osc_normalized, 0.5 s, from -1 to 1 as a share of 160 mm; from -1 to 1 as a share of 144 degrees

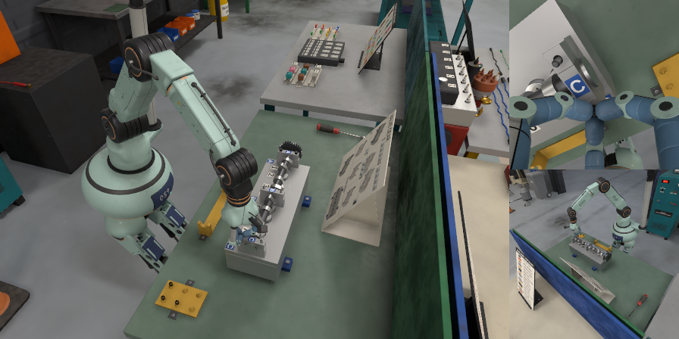R 468 -227 176, 0 0 -100, -87 -49 0, 5, tips 0 -10 132, 9 5 132, -9 6 132. Base. Camera 714 -770 945, -26 70 -66, 94 33 -2

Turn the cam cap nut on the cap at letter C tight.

[-0.001, 0.002, -0.001, 0.001, 0.000, -0.217, 1.00, 0.000, -0.012, 0.015, 0.015, 0.018, 0.020, -0.023, 0.002, 0.022, 0.000, 0.000, 0.000]
